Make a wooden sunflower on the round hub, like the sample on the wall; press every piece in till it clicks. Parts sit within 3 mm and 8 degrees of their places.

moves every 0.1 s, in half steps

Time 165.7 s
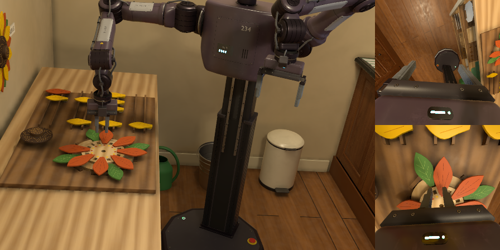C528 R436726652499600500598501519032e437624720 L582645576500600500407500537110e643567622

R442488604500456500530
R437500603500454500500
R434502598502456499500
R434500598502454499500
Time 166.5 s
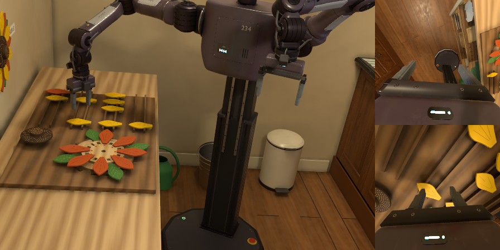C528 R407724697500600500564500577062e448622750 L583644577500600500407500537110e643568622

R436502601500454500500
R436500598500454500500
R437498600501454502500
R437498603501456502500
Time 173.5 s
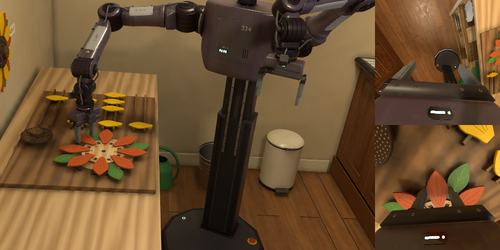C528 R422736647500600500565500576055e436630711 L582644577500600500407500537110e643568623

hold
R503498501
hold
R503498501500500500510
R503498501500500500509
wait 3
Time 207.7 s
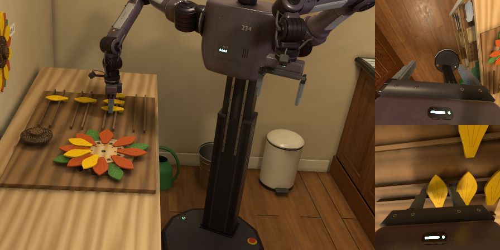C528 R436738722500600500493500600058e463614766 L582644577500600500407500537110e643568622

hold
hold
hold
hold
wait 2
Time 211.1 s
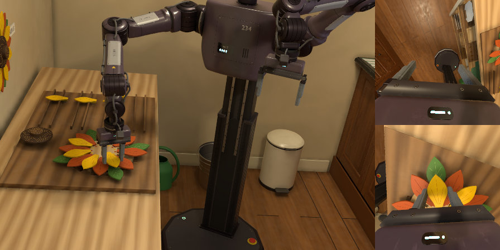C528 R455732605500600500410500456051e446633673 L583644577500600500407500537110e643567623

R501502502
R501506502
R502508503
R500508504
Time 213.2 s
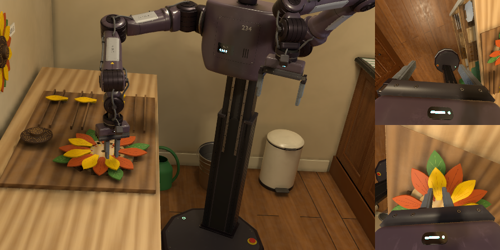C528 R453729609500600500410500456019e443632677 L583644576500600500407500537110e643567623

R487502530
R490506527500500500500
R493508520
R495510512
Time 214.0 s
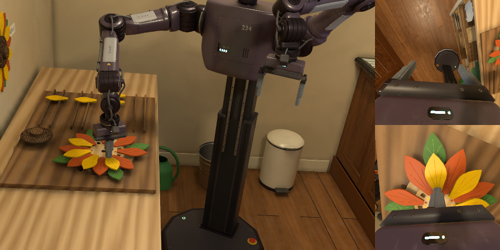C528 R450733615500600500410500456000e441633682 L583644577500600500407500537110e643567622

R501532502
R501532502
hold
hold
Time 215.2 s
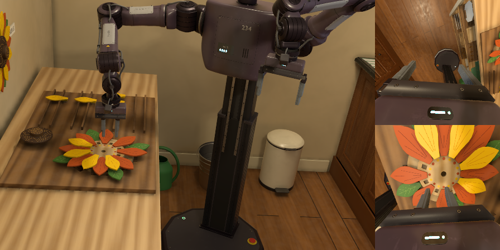C528 R447724641500600499400500494044e436628709 L583644577500600500407500537110e644567623

R487502623502562499500
R487502623502562499500
R489502626500562500500
R491500629500562500500e543472611
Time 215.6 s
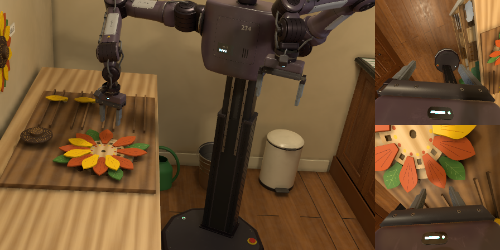C528 R443725668500600500409500541058e441622735 L582644576500600500407500537110e643567622

R493498628500562500500e555476609
R492498627500562500500
R491500625500562500500
R489502626502560499500
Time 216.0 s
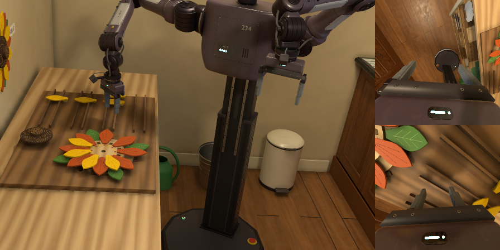C528 R441725697500600500438500579058e455616758 L583644577500600500407500537110e643568622

R489500622500560500500e578474568
R489500619500558500500e578482559
R491500613500554500500e570486546
R493500601500542500500
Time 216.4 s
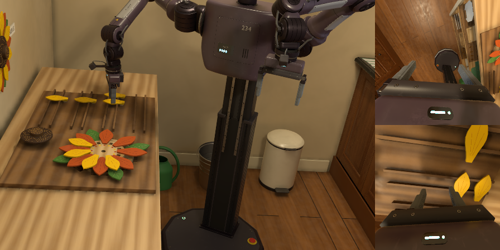C528 R437725723500600500478500598058e472611771 L582644577500600500407500537110e643568622

R493502585500528500500
R495506567500516500500
R497512552
R499516531501502502500
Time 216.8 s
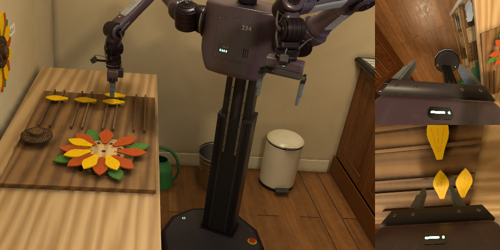C528 R435727738500600499493501600058e478608775 L582644577500600500407500537110e642568622

R501518513e499512503
hold
R503502501
hold
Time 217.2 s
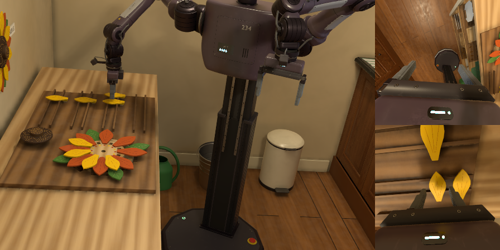C528 R435729740500600500493500600058e478610775 L582644577500600500407500537110e643567622

hold
R501516502
R501532502
R501534502
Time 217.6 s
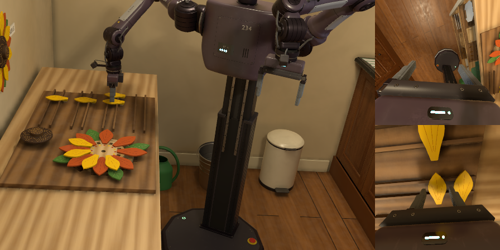C528 R435734740500600500493500600058e476611774 L582644577500600500407500537110e643567622

R503528501500500500500
R503518501
R503508501
hold
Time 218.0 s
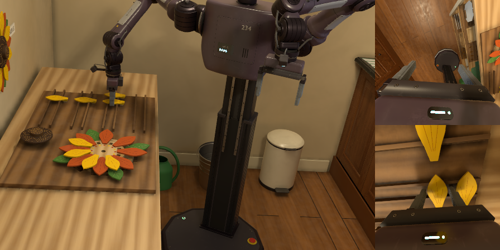C528 R435738740500600500493500600058e474613773 L582644577500600500407500537110e643567622

hold
R503498501500500500481
hold
hold
hold
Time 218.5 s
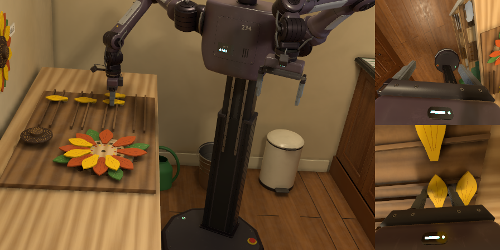C528 R435738740500600500493500600051e474613773 L582644577500600500407500537110e643567622

hold
hold
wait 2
R503472501e516492507
R505446493500498500500
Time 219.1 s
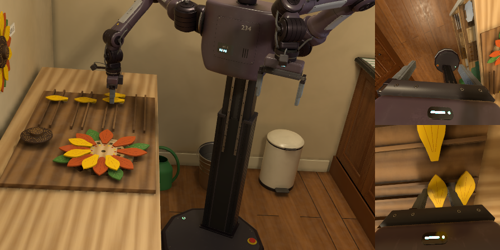C528 R435734740500600500493500600051e475613774 L582644577500600500407500537110e643568622

R514440460500484500500
R523448423500466500500
R528468396500440500500e458498475
R533488384500420500500e438512464
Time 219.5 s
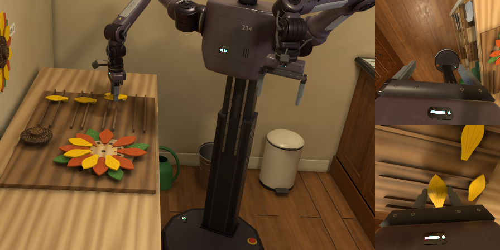C528 R440725721500600500459500591051e473609772 L583644577500600500407500537110e642568622

R533498380500414500500e424518451
R533498380499412498500e421528442
R534498382499412498500
R536496381498412501500
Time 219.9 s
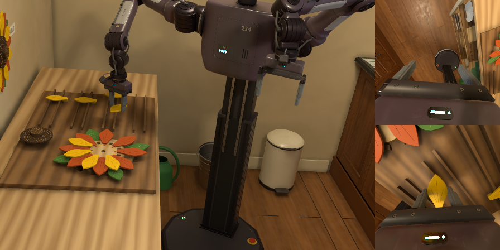C528 R448725695500600500411500546051e456614759 L582644577500600500407500537110e643568622

R536496381498412501500
R536498381500414500500
R533498380500414500500
R533496380500412500500
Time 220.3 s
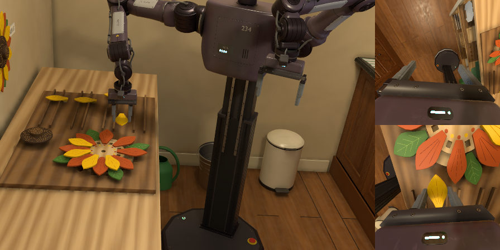C528 R455725668501600500402501480051e441623736 L582644576500600500407500537110e643568623

R533496380498412501500e463532371
R533496380498412501500e478528368
R532496383499414503500e489522371
R536500390500418500500
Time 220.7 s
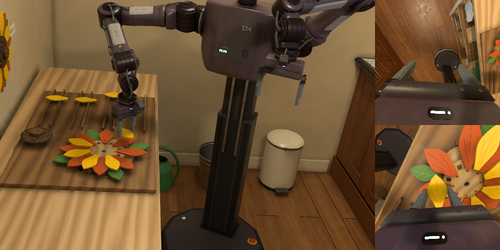C528 R463725642500600500436500423051e436629709 L582644576500600500407500537110e643568623

R529498398500430500500
R526500412500446500500
R520510431498466501500
R514520448498482501500
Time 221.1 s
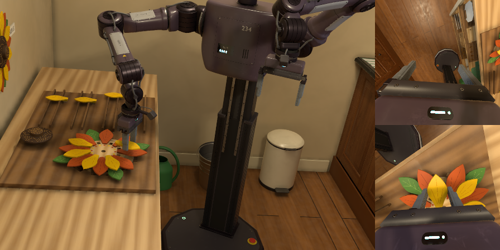C528 R468727623500600500467500406051e439632688 L583644576500600500407500537110e643568623

R507528473
R504528491
R501518502
hold
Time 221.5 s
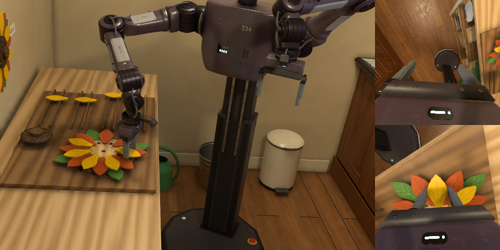C528 R468731621500600500468500405051e441634683 L583644577500600500407500537110e643568623

hold
R501498502500498500500
hold
hold
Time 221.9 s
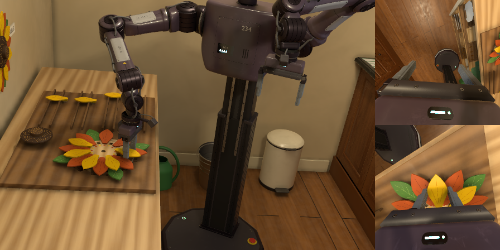C528 R468731621500600500469500405051e441634683 L583644576500600500407500537110e643568623

R501502502
R501506502
R502508503
R502510503
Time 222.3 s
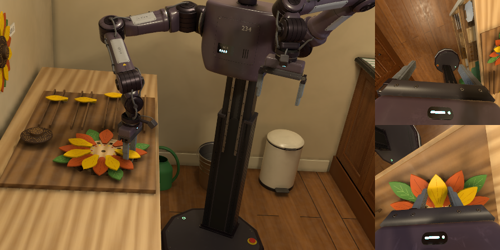C528 R468733621500600500469500405051e441635683 L583644576500600500407500537110e643568623

R501510502
R501508502
R501506502
hold
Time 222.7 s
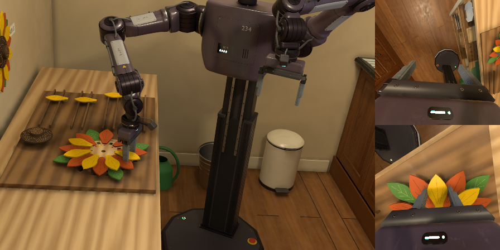C528 R468735621500600500469500405051e442636683 L583644577500600500407500537110e643568623

hold
R501500502500502500510
R501500502500502500508
hold
hold
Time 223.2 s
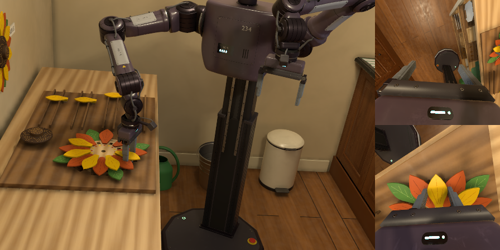C528 R468735621500600500468500405051e441636683 L583644576500600500407500537110e643568623

hold
hold
R501490502
R499472503
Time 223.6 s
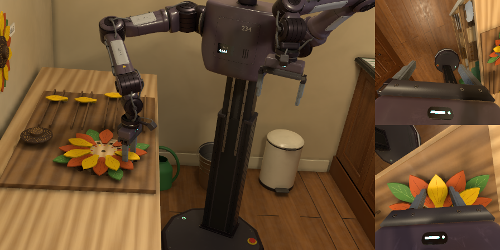C528 R468734621500600500468500405059e441635683 L583644576500600500407500537110e643568623

R491466505500500500460
R483474510500498500460
R474486510500498500460
R470496512500500500470
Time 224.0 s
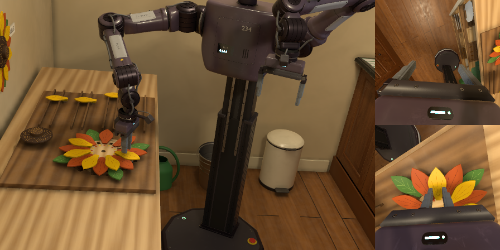C528 R464729622500600500469500405016e440633686 L583644577500600500407500537110e643568623

R472502511
R476504511
R483508507
R491510505
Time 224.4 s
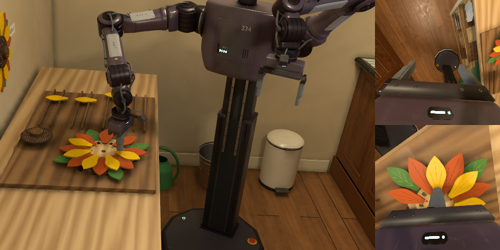C528 R459730624500600500469500405000e439633689 L582644577500600500407500537110e643568623

R496514505
R499518503
R501524502
R503526501
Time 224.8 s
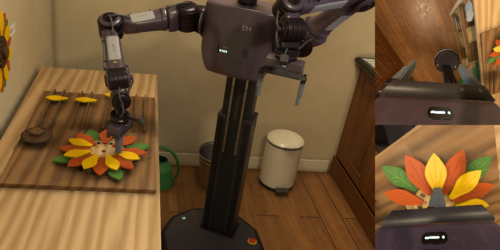C528 R458733624500600500469500405000e439634689 L583644577500600500407500537110e643568623

R502532503
hold
R502532503
hold
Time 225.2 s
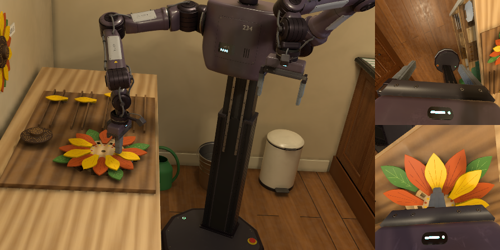C528 R458733624500600500469500405000e440634688 L583644577500600500407500537110e642568622

hold
R499496507500504500540
R496462518500510500540
R479446551498532501540
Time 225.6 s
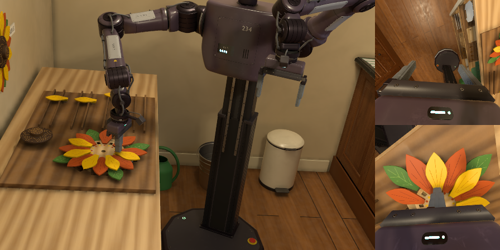C528 R457730625500600500465500406000e439633691 L582645576500600500407500537110e643568622

R463452592498558501540
R453474616499574498540
R449490621499584498540
R447500618500588500530
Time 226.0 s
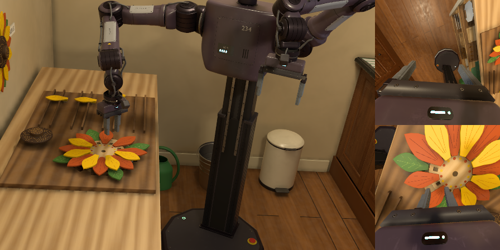C528 R447724648500600500423500437042e436628716 L583644577500600500407500537110e643568623

R449502612500586500500
R449502612502586499500
R451500616502588499500
R452500617500586500500
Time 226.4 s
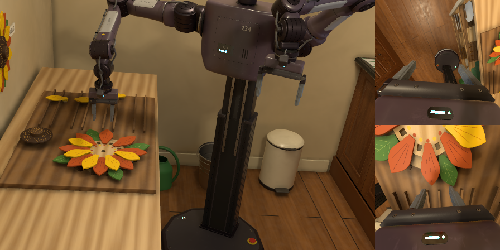C528 R435725672500600500400500499058e442621738 L582644576500600500407500537110e643568622

R450500618500586500500e541476576
R449498617500586500500e544484569
R450500614500586500500e543486559
R450502614501586502500e538486547
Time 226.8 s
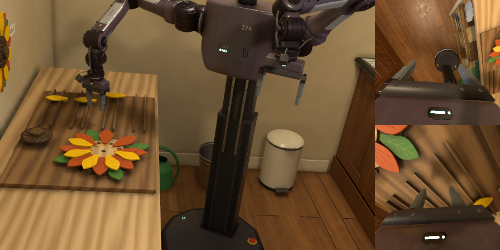C528 R423725698501600500421501561058e452617754 L582644577500600500407500537110e643567622

R449500612501586502500e537494541
R452498610500582500500
R457498603500574500500
R462500591501560502500
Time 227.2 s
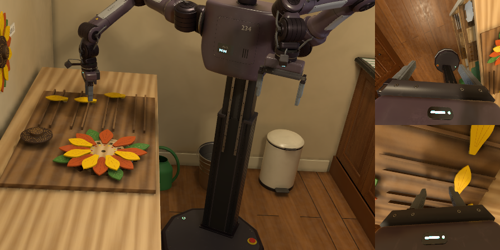C528 R411725722500600500472500596058e459615762 L582644577500600500407500537110e643568622

R467502579501542502500
R474506563500522500500
R479510549500510500500e496508498
R488514528e496512498
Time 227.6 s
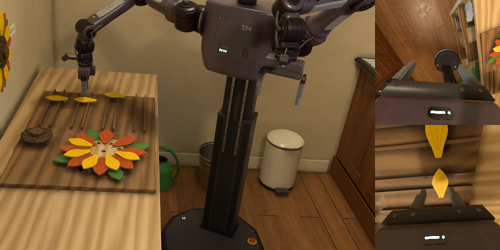C528 R404727736500600500493501600058e460616763 L582644577500600500407500537110e643568622

R498518513
hold
R503502501
hold
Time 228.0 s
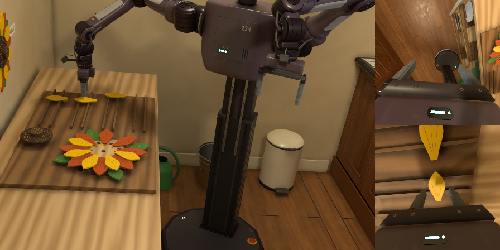C528 R404729738500600500493500600058e460617763 L582644577500600500407500537110e643568622

hold
R502514499
R501532497
R501534497
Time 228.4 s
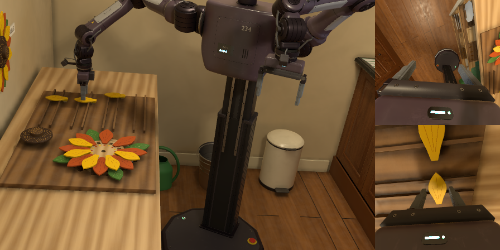C528 R403734737500600500493500600058e458618761 L582644577500600500407500537110e643568622

R503528501
R504518502
R503508501
hold
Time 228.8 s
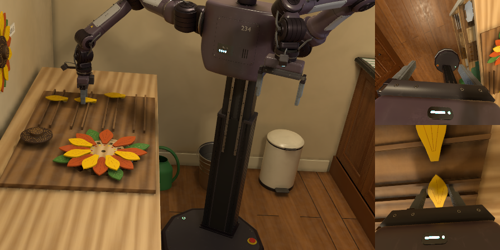C528 R403738737500600500493500600058e456619759 L582644577500600500407500537110e643568622

hold
R503498501500500500482
hold
hold
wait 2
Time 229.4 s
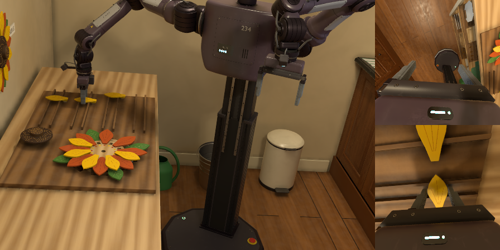C528 R403738737500600500493500600051e456619759 L582644577500600500407500537110e643568622

hold
hold
hold
R503470501
R506444494500504500500
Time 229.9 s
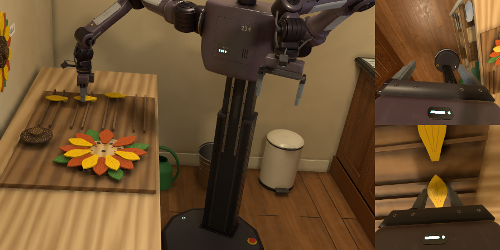C528 R403734737500600500494500600051e457618760 L582644577500600500407500537110e643568622

R524440466500518500500e525492523
R544448431500538500500e520504519
R555466407500558500500e505514504
R561488394500574500500e491524492
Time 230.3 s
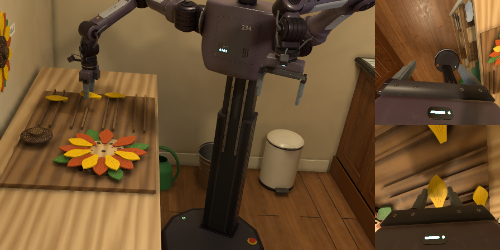C528 R413725721500600500528500596051e461618764 L583644577500600500407500537110e643567622

R563498388500580500500e478528482
R562498391499582498500e471526473
R563496393499582498500e461522460
R565496392500582500500
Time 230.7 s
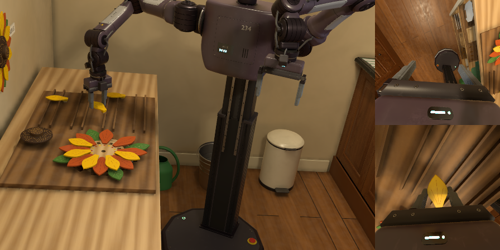C528 R427725697500600500578500562051e456624759 L582644577500600500407500537110e643567622

R565496392500582500500
R565498392499582498500
R563496393499580498500
R560496399500578500500
